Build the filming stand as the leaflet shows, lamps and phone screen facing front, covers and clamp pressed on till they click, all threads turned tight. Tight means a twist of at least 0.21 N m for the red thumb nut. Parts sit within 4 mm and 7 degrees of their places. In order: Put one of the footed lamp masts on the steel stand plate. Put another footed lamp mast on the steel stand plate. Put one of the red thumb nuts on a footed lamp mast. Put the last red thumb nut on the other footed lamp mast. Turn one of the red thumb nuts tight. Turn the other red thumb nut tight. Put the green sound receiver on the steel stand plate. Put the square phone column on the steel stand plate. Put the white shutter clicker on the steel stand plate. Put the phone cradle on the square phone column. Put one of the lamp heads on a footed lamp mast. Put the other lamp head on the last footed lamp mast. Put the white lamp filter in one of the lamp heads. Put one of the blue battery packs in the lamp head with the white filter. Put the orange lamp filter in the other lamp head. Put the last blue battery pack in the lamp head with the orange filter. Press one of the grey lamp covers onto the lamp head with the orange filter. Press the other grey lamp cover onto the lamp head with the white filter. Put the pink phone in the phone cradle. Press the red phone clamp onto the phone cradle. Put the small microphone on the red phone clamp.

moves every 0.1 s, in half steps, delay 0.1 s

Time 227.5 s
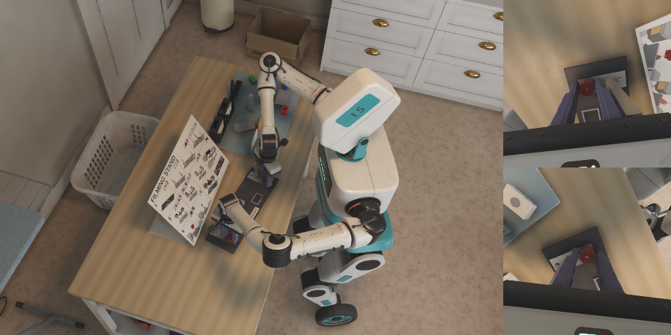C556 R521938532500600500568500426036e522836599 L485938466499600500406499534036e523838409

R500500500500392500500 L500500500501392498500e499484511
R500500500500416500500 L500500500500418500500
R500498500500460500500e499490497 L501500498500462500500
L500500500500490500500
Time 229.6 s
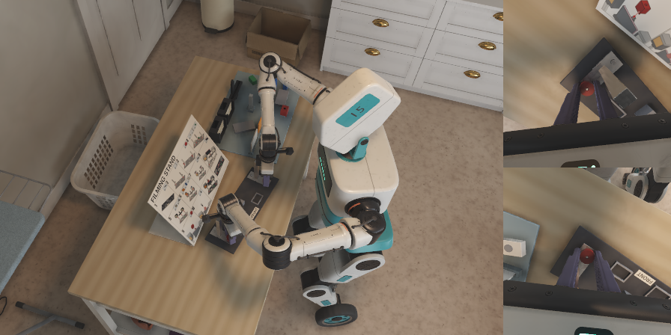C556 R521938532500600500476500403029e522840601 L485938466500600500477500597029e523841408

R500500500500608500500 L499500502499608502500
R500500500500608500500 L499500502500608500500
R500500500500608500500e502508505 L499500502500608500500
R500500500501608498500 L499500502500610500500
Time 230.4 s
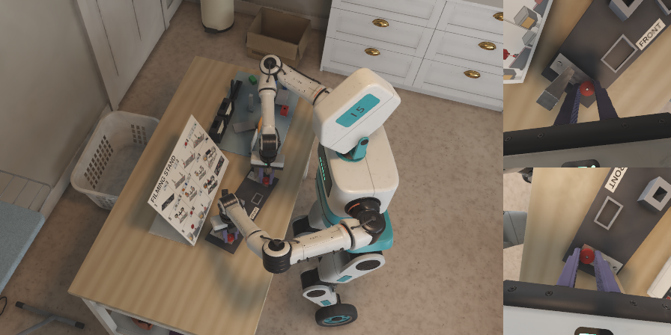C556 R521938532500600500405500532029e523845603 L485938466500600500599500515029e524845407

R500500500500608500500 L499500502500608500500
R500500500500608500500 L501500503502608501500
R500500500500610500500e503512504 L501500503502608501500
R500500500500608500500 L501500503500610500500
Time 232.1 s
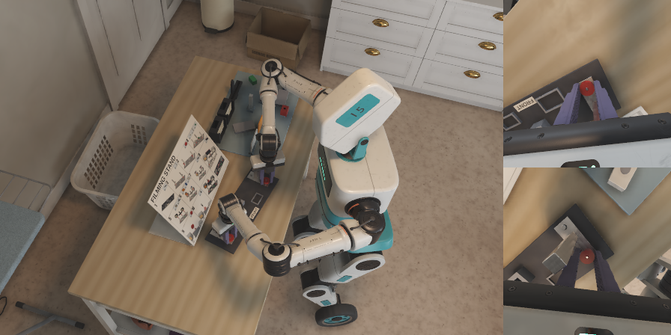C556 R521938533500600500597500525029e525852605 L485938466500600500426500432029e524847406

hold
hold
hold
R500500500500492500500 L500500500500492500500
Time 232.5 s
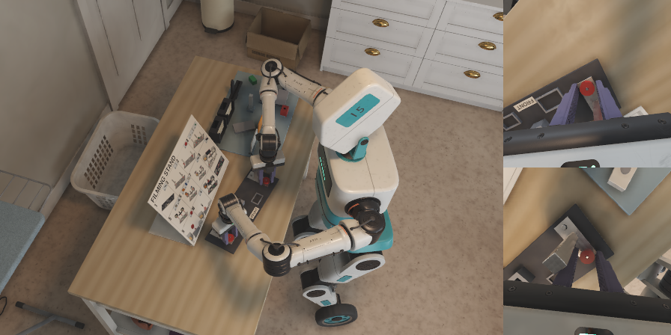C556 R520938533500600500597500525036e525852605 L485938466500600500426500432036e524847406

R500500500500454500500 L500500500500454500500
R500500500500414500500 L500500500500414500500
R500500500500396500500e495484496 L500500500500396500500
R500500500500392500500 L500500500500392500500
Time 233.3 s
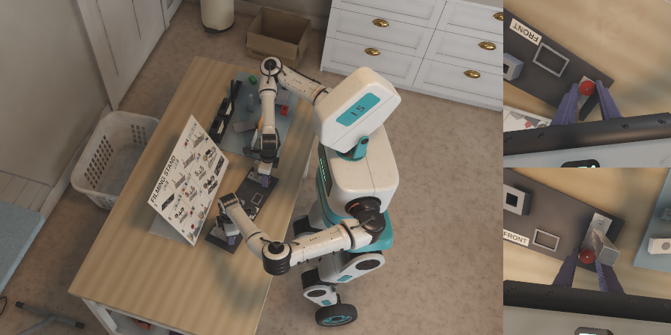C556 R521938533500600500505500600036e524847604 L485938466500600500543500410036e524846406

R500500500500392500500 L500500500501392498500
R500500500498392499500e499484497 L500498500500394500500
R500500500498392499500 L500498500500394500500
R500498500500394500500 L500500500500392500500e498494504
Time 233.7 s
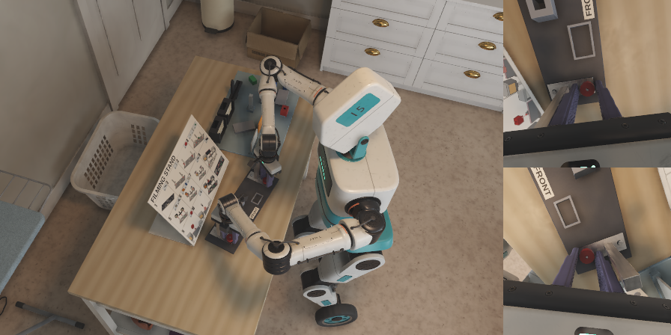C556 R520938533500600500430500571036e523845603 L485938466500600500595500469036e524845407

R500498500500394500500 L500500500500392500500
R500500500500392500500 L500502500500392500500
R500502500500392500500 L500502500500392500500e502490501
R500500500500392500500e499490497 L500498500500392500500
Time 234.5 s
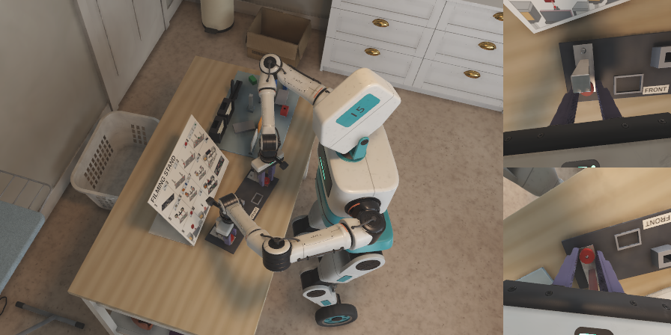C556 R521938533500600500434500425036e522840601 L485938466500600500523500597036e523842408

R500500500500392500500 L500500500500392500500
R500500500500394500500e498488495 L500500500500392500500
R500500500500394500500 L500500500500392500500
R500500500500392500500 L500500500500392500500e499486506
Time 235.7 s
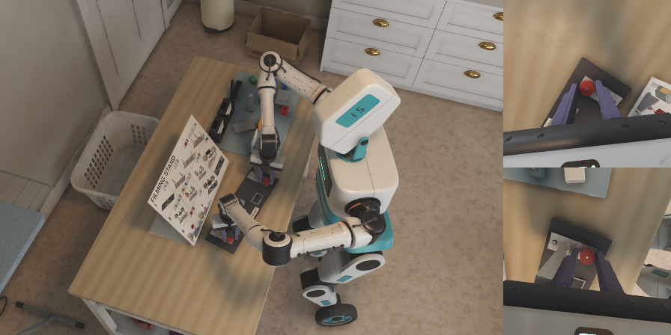C556 R520938533501600500597499474036e522835599 L485938466500600500402500478036e523838410

hold
R501500498500500500500
hold
hold
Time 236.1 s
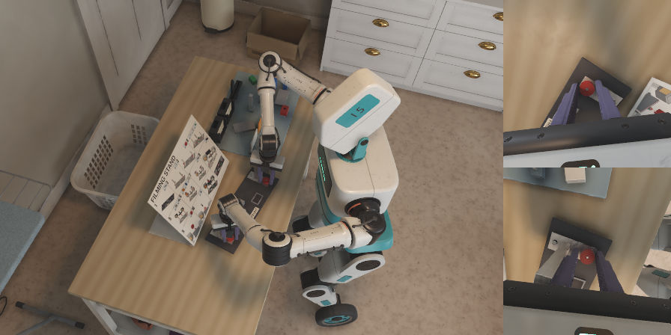C556 R521938533500600500597500474029e521834598 L485938466500600500402500478029e523838410

hold
R500500500500508500500 L500500500500508500500
R500500500500546500500 L500500500500546500500e500498500
R500500500500586500500 L500500500499586502500
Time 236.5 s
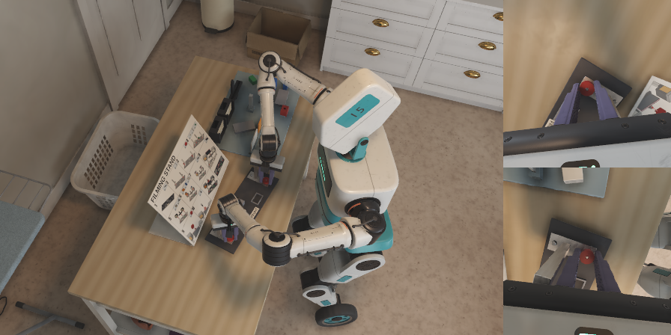C556 R521938533500600500592500460029e521835599 L485938466500600500400500493029e523838410

R500500500500604500500 L500500500499604502500
R498500499500608500500e502506505 L500500500500606500500
R498500499500608500500 L500500500500608500500
R498500499500608500500 L500500500502608501500
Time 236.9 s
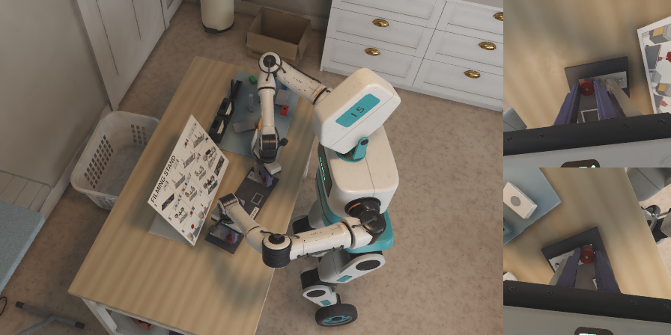C556 R521938533500600500534500406029e522837600 L485938466500600500426500567029e523840409

R498500499500608500500 L500500500502608501500
R497500501500608500500e503512504 L500500500502608501500
R499500502500608500500 L500500500502608501500
R499500502502608501500 L499500502502608501500
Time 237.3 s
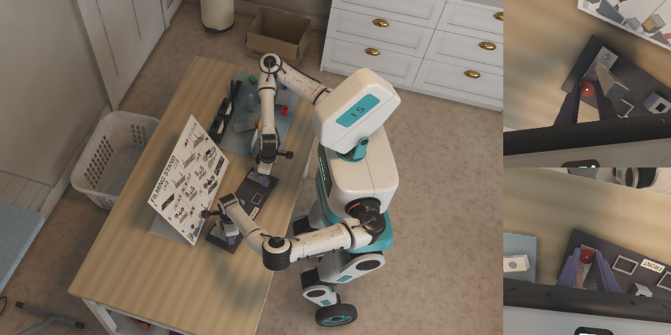C556 R521938532500600499454500411029e523840601 L485938466500600500499500600029e523842408

R499500502502608501500e501508503 L499500502502608501500e499502497
R499500502500608500500 L499500502502608501500
R499500502500608500500 L499500502502608501500
R499500502500608500500e502508501 L499500502502608501500
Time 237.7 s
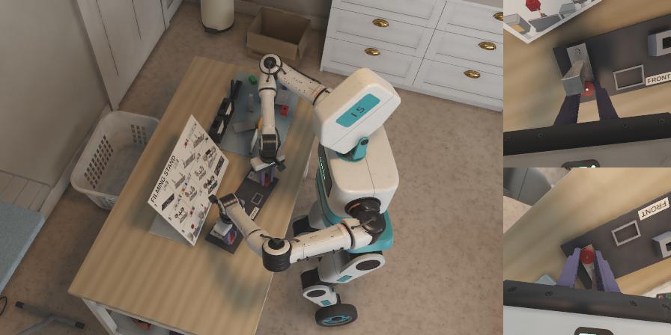C556 R521938532500600500404500473029e523843602 L485938466500600500573500569029e523843408

R499500502500608500500 L499500502502608501500
R499500502500608500500 L499500502500608500500
R499500502501608498500e501508503 L499500502500608500500
R499500502501608498500 L499500502500608500500
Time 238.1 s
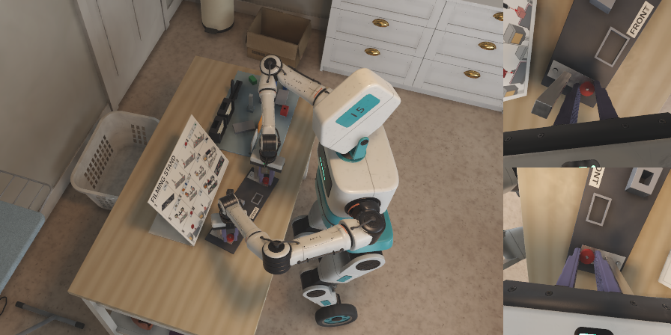C556 R520938532500600500415500552029e523845603 L485938466500600500600500494029e524845407

R499500502500608500500 L501500503500608500500
R499500502500610500500e504508506 L501500503500608500500
R500500500500608500500 L501500503500608500500
R500500500500608500500 L501500503500608500500
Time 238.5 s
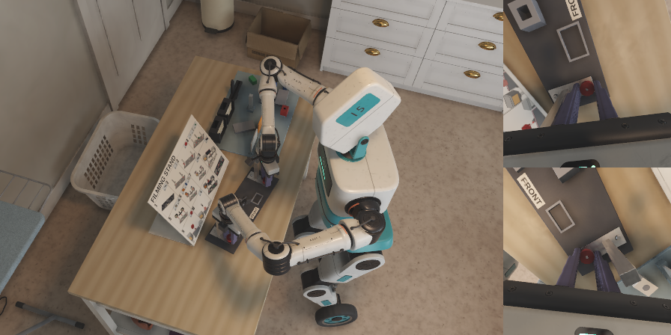C556 R520938532500600500481500598029e524847604 L485938466500600500563500422029e524846407

R500500500500608500500 L501500503500608500500
R500500500500608500500e501508503 L501500503500608500500
R500500500500608500500 L502500501500608500500e500500500
R500500500500608500500 L502500501500608500500
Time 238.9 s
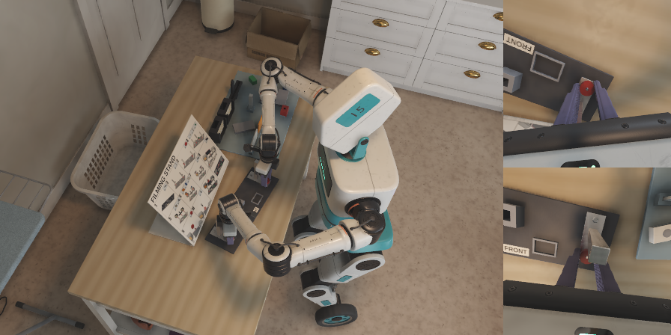C556 R520938533500600500559500581029e525849605 L485938466500600500486500401029e524847406

R500500500500608500500 L502500501500608500500
R500500500500600500500 L502500501500600500500
R500500500500562500500e500502500 L502500501500562500500
R500500500500522500500
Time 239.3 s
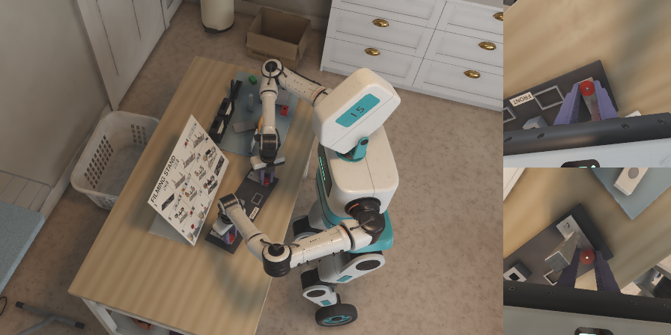C556 R520938533500600500597500526029e525852605 L485938466500600500427500431029e524848406

hold
L500498500500500500500
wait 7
R500500500500500500510 L500496500500500500510
R500500500500500500508 L500496500500500500507
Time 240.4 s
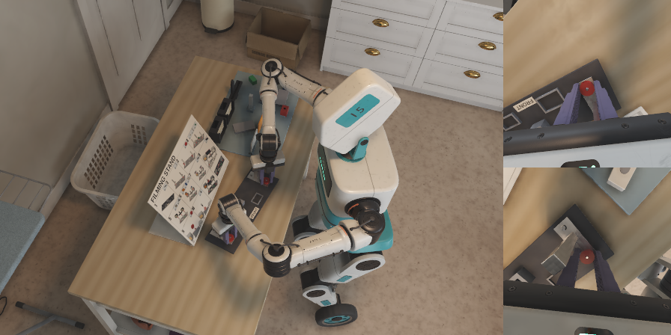C556 R520938533500600500597500524029e525852605 L485938466500600500426500432029e524848406

hold
hold
R500500500501476498500 L501502498500474500500
R500500500501432498500 L500502500500432500500e498496504
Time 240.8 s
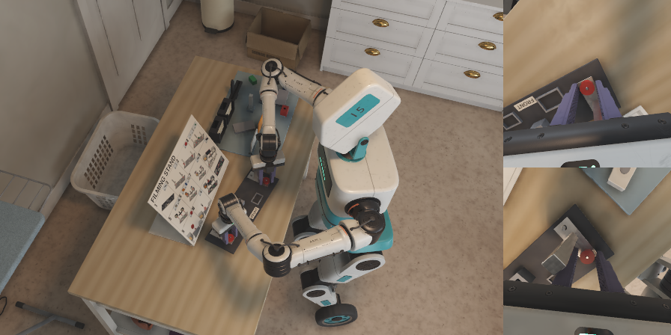C556 R520938533500600500595500531037e525851605 L485938466500600500432500427036e524848406

R500500500500402500500 L502502501501402498500
R500500500499392502500 L500500500500394500500
R500500500500392500500e498498499 L500500500500392500500e499494502
R500500500500392500500e495486497 L500500500500392500500
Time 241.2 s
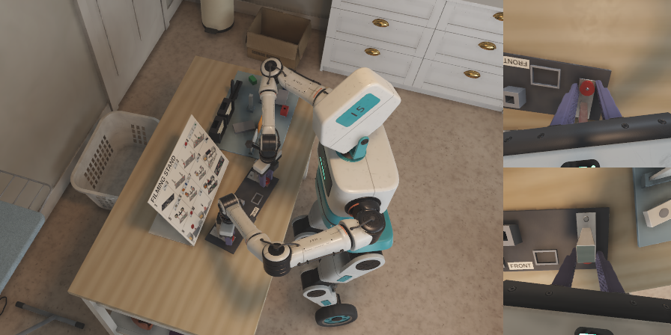C556 R520938532500600500545500589037e524850605 L485938466500600500503500400036e524847406

R500500500500392500500 L500500500501392498500
R500498500500392500500 L500500500500392500500
R500500500498392499500e499484497 L502500501500392500500
R500500500498392499500 L500500500500394500500e499494502
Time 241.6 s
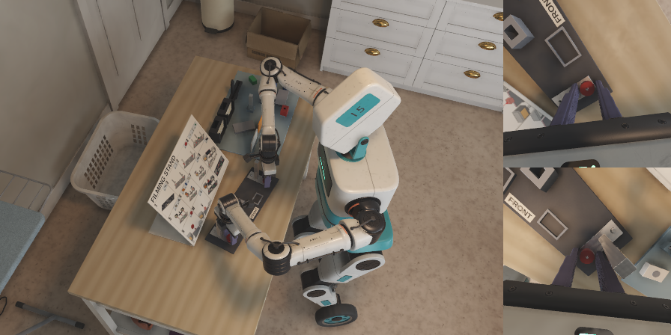C556 R520938533500600500465500594037e524846604 L485938466500600500575500434036e524846407

R500500500500394500500 L500500500500392500500
R500500500500394500500 L499500502502392501500
R500500500500392500500 L500500500500392500500e502490501
R500500500500392500500e499494497 L500498500500392500500
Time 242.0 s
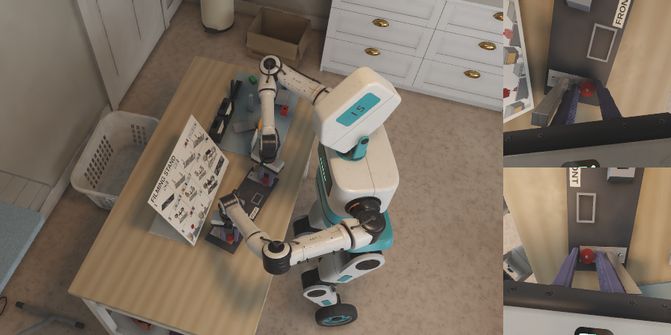C556 R520938532500600500408500538037e523844603 L485938466500600500599500511036e524844407

R500498500500392500500 L502498501500394500500
R500498500498392499500e499482497 L500500500500394500500
R500502500500392500500 L500502500500392500500
R498500499500392500500 L500500500500392500500
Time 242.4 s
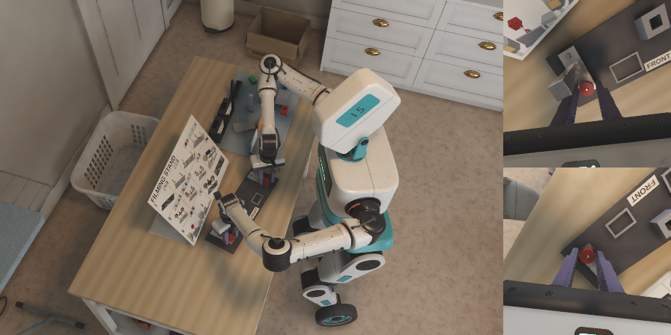C556 R520938533500600500409500458037e523842602 L485938466500600500560500580036e523842408

R500500500500392500500 L500500500500392500500
R500500500500394500500e497486492 L500500500500392500500
R500500500500394500500 L500500500500392500500
R500500500500392500500 L500500500500392500500
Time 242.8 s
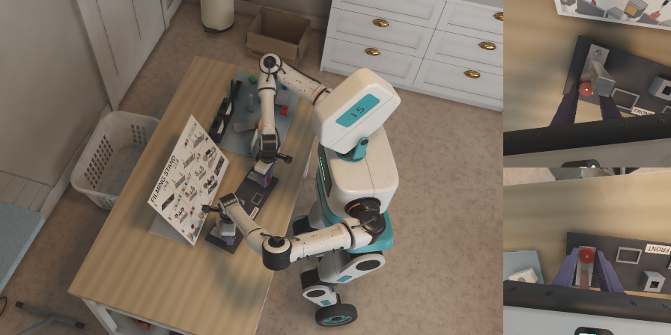C556 R520938532500600500468500405037e522839601 L485938466500600500482500598036e523841409

R502500501500392500500e498488495 L500500500500392500500
R502500501500392500500 L500500500500392500500
R500500500500392500500 L500500500500392500500
R500500500500392500500e497486492 L500500500500394500500
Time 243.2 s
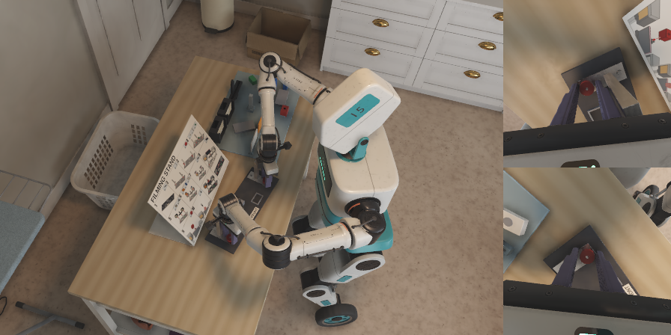C556 R521938533500600500548500412037e522837600 L485938466500600500416500554036e523840409

R500500500500392500500 L500500500500394500500
R498498499500392500500 L500500500500392500500e500482509
R499500502500418500500 L500500500500416500500
R499500502500462500500 L500498500500460500500
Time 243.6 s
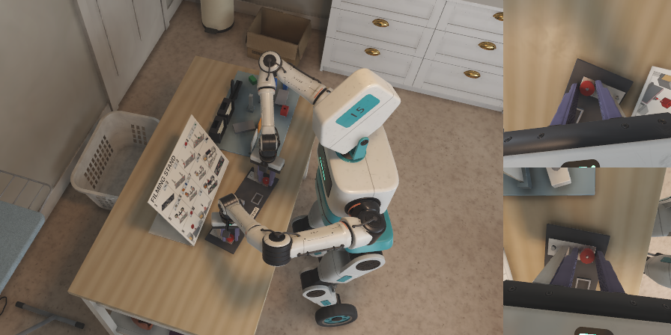C556 R520938533500600500595499469037e522835599 L485938466499600500402499482036e523837411

R500500500500490500500
hold
R500500500500500500464 L500500500500502500465
hold
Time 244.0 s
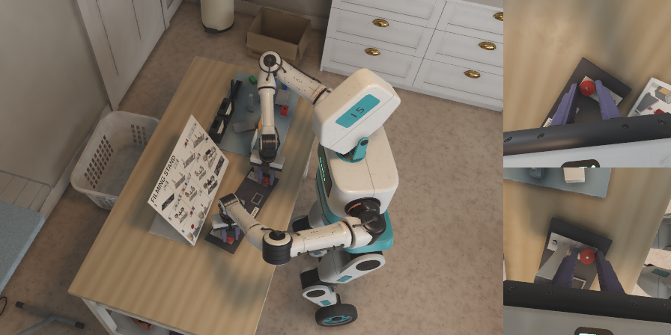C556 R520938533500600500596499473037e522835599 L485938466500600500402500478036e523837411

hold
hold
hold
hold
R498500499500526500500 L500500500501524498500
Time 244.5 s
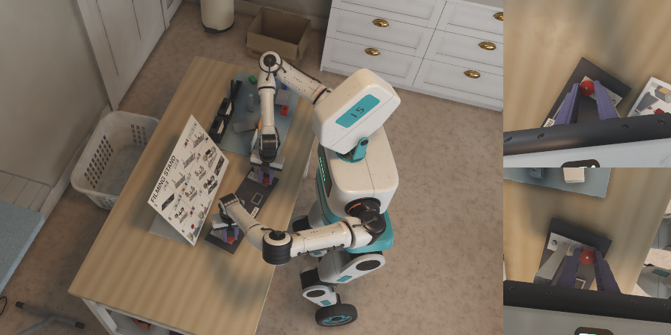C556 R521938533500600500596499473029e522835599 L485938466499600500402499478029e523837411

R498500499502568501500e497502501 L500500500500568500500
R498500499502598501500 L500500500500598500500
R498500499500608500500 L500500500500606500500
R498500499500608500500e502508505 L500500500500606500500
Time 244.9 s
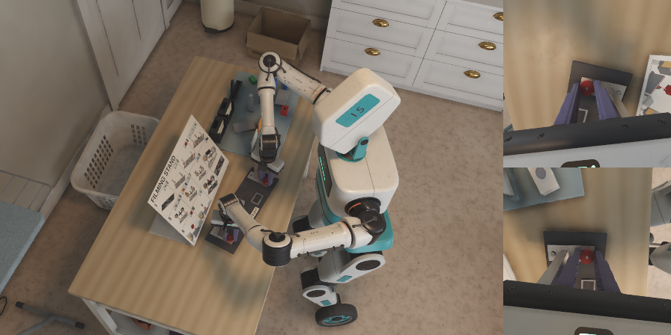C556 R521938533501600500568500427029e522837600 L485938466500600500405500532029e523839409

R498500499500608500500 L500500500500608500500
R498500499500608500500 L500500500500608500500
R497500501502608501500 L500500500500608500500
R497500501502608501500e500506504 L500500500500608500500
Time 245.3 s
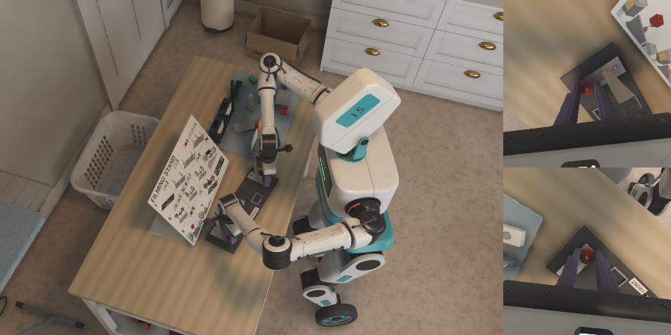C556 R521938532500600500493500400029e522839601 L485938466500600500459500591029e523842408

R497500501500608500500 L500500500500608500500
R497500501500608500500 L499500502499608502500
R499500502502608501500e500506504 L499500502499608502500
R499500502503608499500 L499500502500608500500
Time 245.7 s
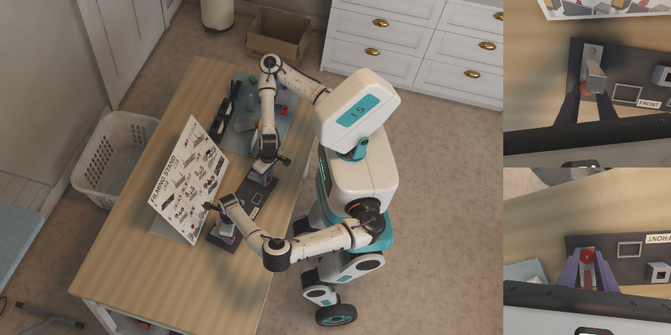C556 R521938532500600499422500438029e523841602 L485938466500600500539500592029e524843407

R499500502501608498500 L499500502500608500500
R499500502500608500500 L499500502500608500500e500502500
R499500502500608500500e503508504 L499500502500608500500
R499500502500608500500 L499500502500608500500
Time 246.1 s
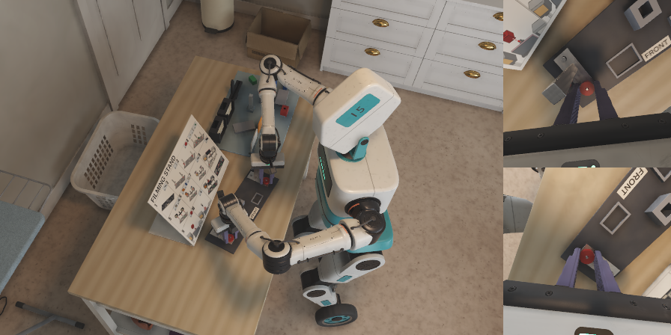C556 R520938532500600500401500515029e523844603 L485938466500600500594500534029e524844407

R499500502500608500500 L499500502500608500500
R499500502500608500500e503508504 L499500502500608500500
R499500502501608498500 L501500503500608500500
R500500500501606498500 L501500503500608500500
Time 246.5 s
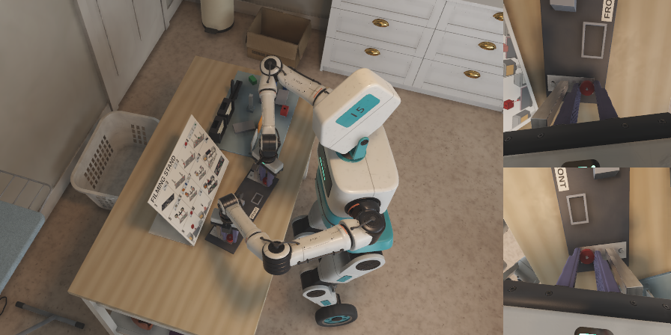C556 R520938532500600500444500583029e524846604 L485938466500600500589500454029e524846407

R500500500500608500500e503510504 L501500503500608500500e499498502
R500500500500608500500 L501500503500608500500
R500500500500608500500 L501500503500608500500
R500500500502608501500e500510500 L501500503500608500500
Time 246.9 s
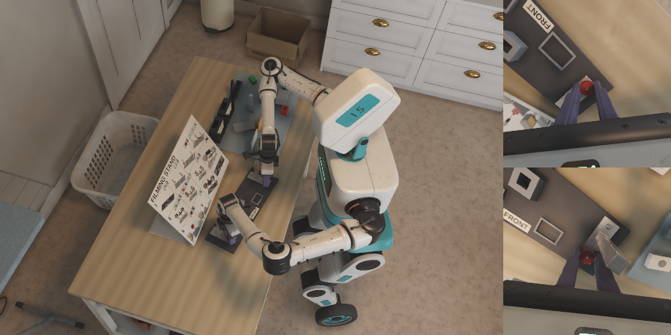C556 R520938533500600500522500598028e525849605 L485938466500600500527500404029e524846407

R500500500502608501500 L502500501500608500500
R500500500500608500500 L502500501500608500500
R500500500500608500500e502510501 L502500501500608500500
R500500500500582500500 L502500501500584500500
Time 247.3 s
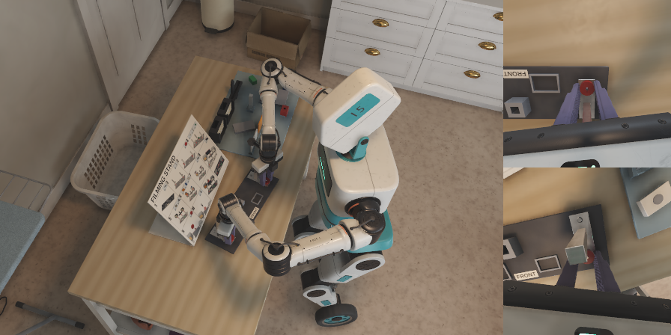C556 R520938533500600500587500550028e525852605 L485938466500600500448500415029e524847406

R500500500500538500500 L500500500500540500500
R500500500500510500500
hold
hold
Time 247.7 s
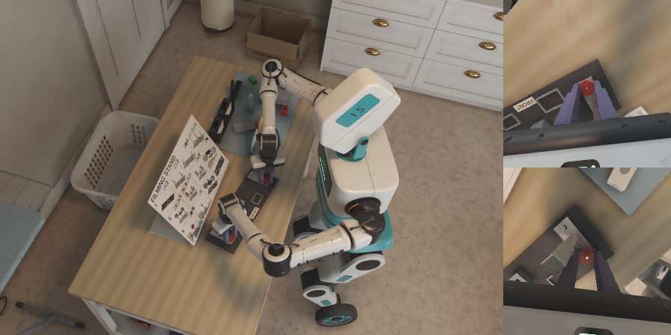C556 R520938533500600500597500524028e525852605 L485938466500600500426500432028e524848406

hold
hold
L500502500
hold
hold
R500500500500500500510 L500502500500500500510
R500500500500500500508 L500502500500500500508
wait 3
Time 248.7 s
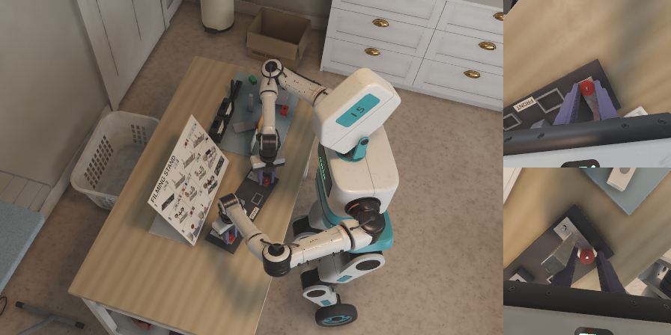C556 R520938533500600500597500524038e525852605 L485938466500600500426500432038e524848406

hold
R500500500500476500500 L500500500500484500500
R500500500500432500500e497492496 L500500500500456500500
R500500500500402500500 L500500500500438500500e499496502
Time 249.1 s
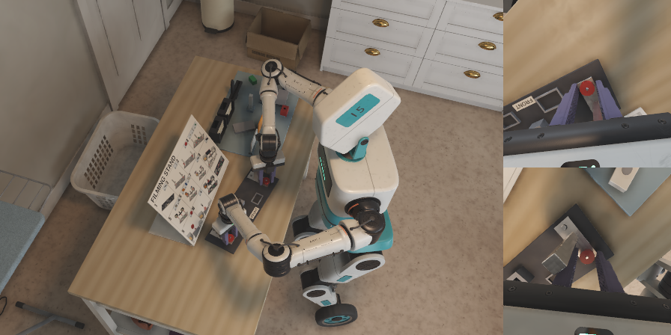C556 R520938533500600500592500538036e525851605 L485938466500600500433500426036e524848406

R501500498500392500500 L500500500500432500500
R500500500500392500500 L500500500500432500500
R500500500500392500500 L500500500500432500500
R500500500500392500500 L500498500500432500500
